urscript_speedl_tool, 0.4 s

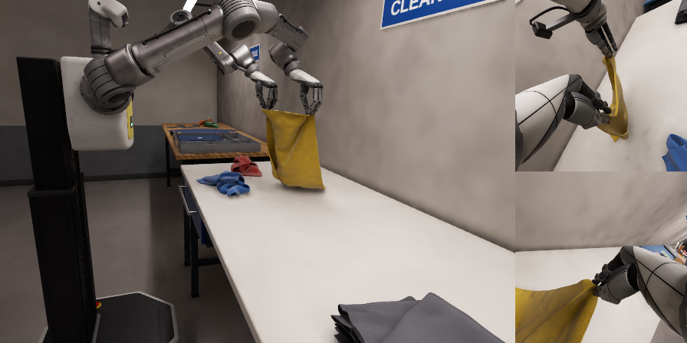R 193 56 1148, 5 100 2, 85 -3 -52, 0, tips 17 41 134, 28 55 136, 8 55 136, -11 51 132. L 37 57 1306, 5 100 2, -94 4 33, 0, tips 17 -44 135, 29 -57 136, 6 -56 135, -11 -52 132. Base. Camera 1227, 1 24 97, 100 -3 0

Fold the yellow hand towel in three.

speedl(in_tool([-0.031, 0.040, -0.154, -0.11, 0.14, 0.15]), a=5) # right
rq_move(255) # right
set_thumb([0.000, 0.000, 0.000]) # right
set_index([0.000, 0.000, 0.000]) # right
set_middle([0.000, 0.000, 0.000]) # right
set_ring([0.000, 0.000, 0.000]) # right
speedl(in_tool([-0.067, -0.068, -0.149, 0.14, -0.11, 0.34]), a=5) # left
rq_move(255) # left
set_thumb([0.000, 0.000, 0.000]) # left
set_index([0.000, 0.000, 0.000]) # left
set_middle([0.000, 0.000, 0.000]) # left
set_ring([0.000, 0.000, 0.000]) # left
set_base([0.000, 0.000, 0.000])
